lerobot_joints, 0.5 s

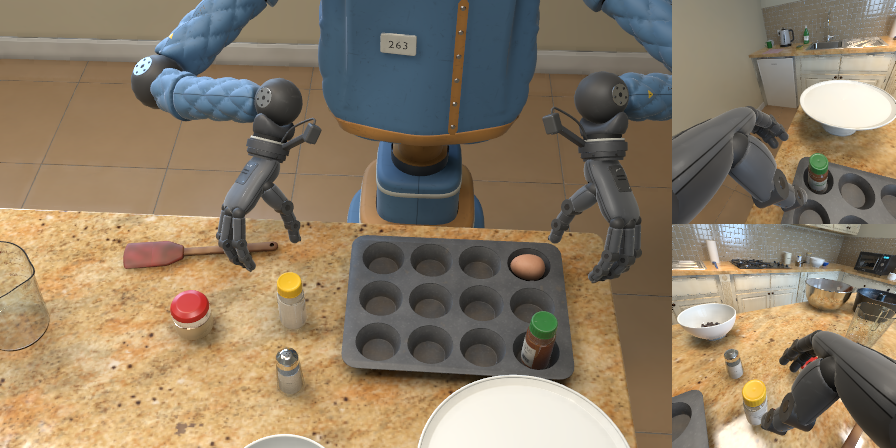R joints 55 45 -52 120 -154 96 -68, 556 -231 1056, 39 33 -86, 65 -76 0, 69, tips 17 4 124, 27 89 125, 6 90 125, -16 90 121. L joints 68 47 -56 115 38 -89 101, 581 222 1105, 30 -36 -88, -79 -62 -2, 69, tips 17 -4 124, 27 -90 125, 6 -89 125, -16 -90 121. Torso joints 413. Camera 1362 -27 2033, -66 -8 -75, -9 100 -3
{"right_j1.pos": 55.4, "right_j2.pos": 45.2, "right_j3.pos": -51.6, "right_j4.pos": 120.5, "right_j5.pos": -154.4, "right_j6.pos": 96.1, "right_j7.pos": -68.1, "right_grip.pos": 72, "right_thumb_x.pos": 17.0, "right_thumb_y.pos": 3.9, "right_thumb_z.pos": 123.7, "right_index_x.pos": 27.4, "right_index_y.pos": 89.1, "right_index_z.pos": 125.1, "right_middle_x.pos": 5.6, "right_middle_y.pos": 89.8, "right_middle_z.pos": 124.6, "right_ring_x.pos": -16.5, "right_ring_y.pos": 90.2, "right_ring_z.pos": 121.1, "left_j1.pos": 67.7, "left_j2.pos": 46.9, "left_j3.pos": -55.7, "left_j4.pos": 114.6, "left_j5.pos": 38.0, "left_j6.pos": -88.8, "left_j7.pos": 100.9, "left_grip.pos": 72, "left_thumb_x.pos": 17.1, "left_thumb_y.pos": -3.7, "left_thumb_z.pos": 123.6, "left_index_x.pos": 27.5, "left_index_y.pos": -89.5, "left_index_z.pos": 124.7, "left_middle_x.pos": 5.6, "left_middle_y.pos": -89.4, "left_middle_z.pos": 125.0, "left_ring_x.pos": -16.4, "left_ring_y.pos": -89.9, "left_ring_z.pos": 121.2, "t1.pos": 413.2}

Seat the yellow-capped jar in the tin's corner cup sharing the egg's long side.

{"right_j1.pos": 55.2, "right_j2.pos": 45.1, "right_j3.pos": -51.8, "right_j4.pos": 120.3, "right_j5.pos": -154.8, "right_j6.pos": 95.8, "right_j7.pos": -68.0, "right_grip.pos": 72, "right_thumb_x.pos": 17.0, "right_thumb_y.pos": 4.7, "right_thumb_z.pos": 123.7, "right_index_x.pos": 27.5, "right_index_y.pos": 89.0, "right_index_z.pos": 124.8, "right_middle_x.pos": 5.6, "right_middle_y.pos": 88.9, "right_middle_z.pos": 124.6, "right_ring_x.pos": -16.8, "right_ring_y.pos": 89.9, "right_ring_z.pos": 121.1, "left_j1.pos": 67.8, "left_j2.pos": 46.6, "left_j3.pos": -55.8, "left_j4.pos": 114.6, "left_j5.pos": 38.0, "left_j6.pos": -89.1, "left_j7.pos": 101.0, "left_grip.pos": 72, "left_thumb_x.pos": 17.3, "left_thumb_y.pos": -4.6, "left_thumb_z.pos": 123.6, "left_index_x.pos": 27.2, "left_index_y.pos": -89.1, "left_index_z.pos": 124.6, "left_middle_x.pos": 5.6, "left_middle_y.pos": -89.6, "left_middle_z.pos": 125.0, "left_ring_x.pos": -16.4, "left_ring_y.pos": -90.1, "left_ring_z.pos": 121.2, "t1.pos": 413.2}
